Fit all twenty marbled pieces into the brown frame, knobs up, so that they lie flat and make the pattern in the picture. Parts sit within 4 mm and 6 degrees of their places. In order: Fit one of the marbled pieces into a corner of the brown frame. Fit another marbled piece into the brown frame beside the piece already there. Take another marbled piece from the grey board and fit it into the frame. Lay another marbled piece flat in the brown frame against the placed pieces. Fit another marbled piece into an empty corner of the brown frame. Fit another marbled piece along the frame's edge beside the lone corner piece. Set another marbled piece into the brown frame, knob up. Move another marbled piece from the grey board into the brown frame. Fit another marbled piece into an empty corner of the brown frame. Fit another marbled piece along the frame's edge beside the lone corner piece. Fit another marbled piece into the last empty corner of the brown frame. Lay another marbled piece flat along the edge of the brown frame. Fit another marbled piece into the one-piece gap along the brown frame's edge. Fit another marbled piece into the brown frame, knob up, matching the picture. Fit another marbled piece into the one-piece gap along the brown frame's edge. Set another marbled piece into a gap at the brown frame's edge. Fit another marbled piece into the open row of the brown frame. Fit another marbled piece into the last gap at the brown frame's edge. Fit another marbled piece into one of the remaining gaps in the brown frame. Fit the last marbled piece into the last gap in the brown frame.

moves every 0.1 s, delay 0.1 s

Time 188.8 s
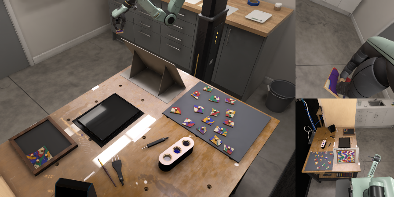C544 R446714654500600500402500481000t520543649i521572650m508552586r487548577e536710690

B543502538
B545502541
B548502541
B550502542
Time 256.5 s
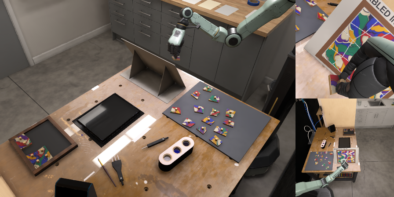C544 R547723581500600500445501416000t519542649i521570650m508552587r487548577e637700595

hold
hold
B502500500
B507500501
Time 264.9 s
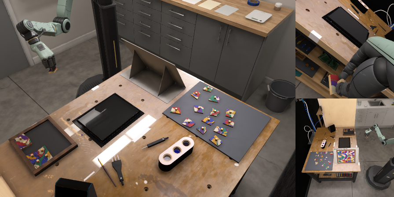C544 R353723543499600500578500438000t519542649i521570650m508552587r487548577e347700634

B562503550
B561503549
B559503547
B558503546
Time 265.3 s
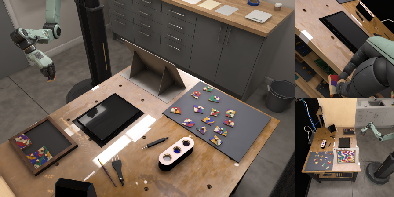C544 R357723523500600500587500451000t519542649i521570650m508552587r487548577e337700612

B557503545
B555503543
B553503541
B552502540
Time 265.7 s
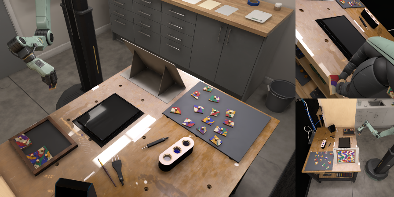C544 R365723506500600500593500464000t519542649i521570650m508552587r487548577e332700591

B551502538
B549502537
B546502536
R500500500 B544502533
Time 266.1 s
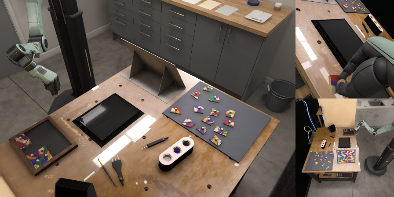C544 R373723492500600500597500477000t519542649i521570650m508552587r487548577e329700572

B542501531
B540501529
B537501529
B535501527
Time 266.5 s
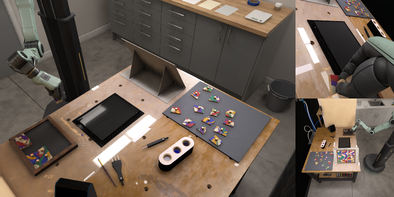C544 R380723481500600500599500487000t519542649i521570650m508552587r487548577e329700556

B533501524
B531501522
B528501520
B525500518
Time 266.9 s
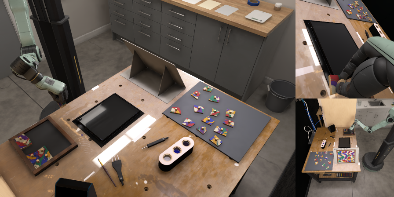C544 R387723473500600500600500495000t519542649i521570650m508552587r487548577e330700544

R499499500 B523500516
B520500516
B517500514
R500500501 B515500512
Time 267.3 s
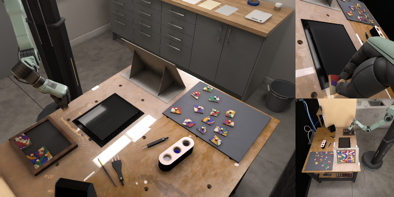C544 R391723468500600500600500499000t519542649i521570650m508552587r487548577e330700536

B512500511
B509500509
B507500507
hold
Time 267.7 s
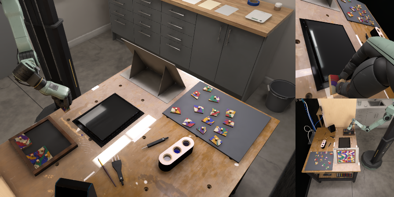C544 R393723466500600499600500502000t519542649i521570650m508552587r487548577e331700532

hold
hold
R489501494500499500500 B500500500
R476504485500497500500
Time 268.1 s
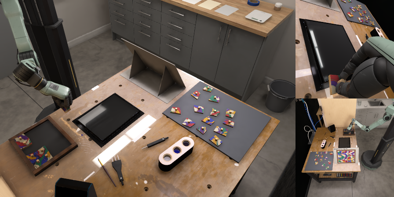C544 R391724465500600499600500503000t519542649i521570650m508552587r487548577e330700532

R462507477500495500500
R452509473500495500500
R448510474500494500500
R446513477500494500500
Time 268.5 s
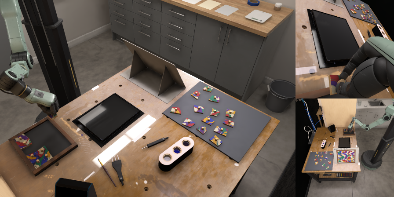C544 R371728454500600500599500511000t519542649i521570650m508552587r487548577e322697525

R447515479500494500500
R448519482500495501500
R456523486500496501500
R468527491500496501500
